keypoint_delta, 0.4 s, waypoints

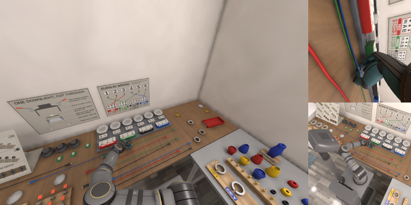R -195 756 478, 49 84 24, -43 0 90, 2, tips 14 30 90, 15 52 91, 5 36 63. Base. Camera 757, 0 57 82, 100 0 0

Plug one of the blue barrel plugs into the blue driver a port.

R500495500499500504503500496t503516490i504482490m500500495 B500500500
